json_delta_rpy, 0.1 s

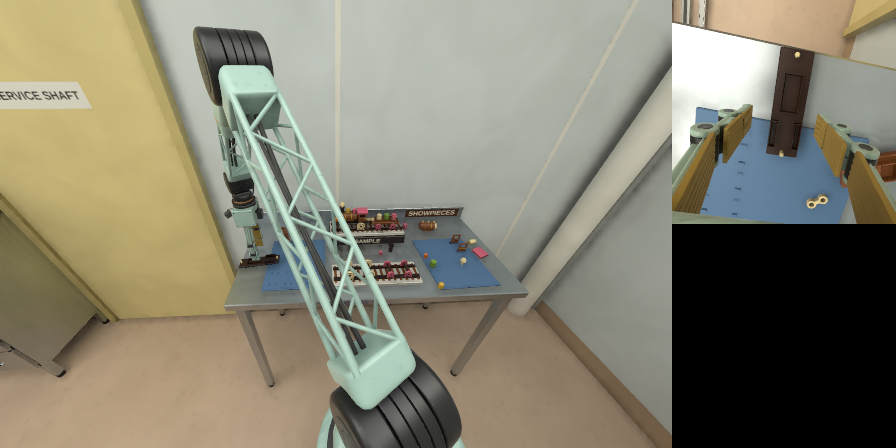R 789 -294 1006, -2 -1 -100, 67 -74 -1, 88. Base. Camera 32 138 1691, 48 -67 -57, -81 -58 0

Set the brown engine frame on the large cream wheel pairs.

{"arm": {"position": {"x": 1.2, "y": 0.7, "z": -1.5}}}
